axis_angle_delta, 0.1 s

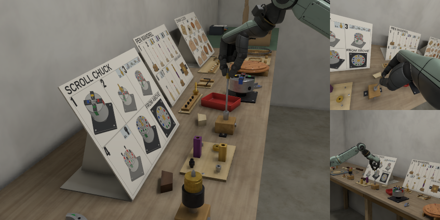R 562 -347 201, 21 16 -97, 59 -81 -1, 0, tips 20 43 148, 22 68 150, 8 53 81, -14 50 72. Base. Camera 768 598 468, -1 -92 -38, -100 2 -2

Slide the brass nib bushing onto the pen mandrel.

position: 0.0 0.0 -1.5; rotation: 0.56 -0.83 0.00 8.6; gripper: 0.0; thumb: 0.2 0.3 0.0; index: 0.0 -0.3 -0.1; middle: 0.0 0.0 0.0; ring: 0.0 0.0 0.0
base: 0.0 0.0 0.0
